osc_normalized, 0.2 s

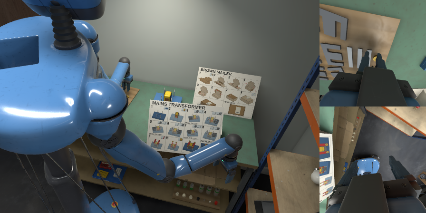R 590 -242 982, 0 0 -100, 0 -100 0, 94. L 355 646 926, 0 -1 -100, 74 -68 0, 23. Base. Camera 34 -693 1936, 31 69 -65, 92 -38 4

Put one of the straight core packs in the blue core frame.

[0.000, 0.000, 0.000, 0.000, 0.000, 0.000, -1.00, -0.040, 0.026, -0.008, 0.008, -0.006, 0.058, 0.51, 0.000, 0.000, 0.000]
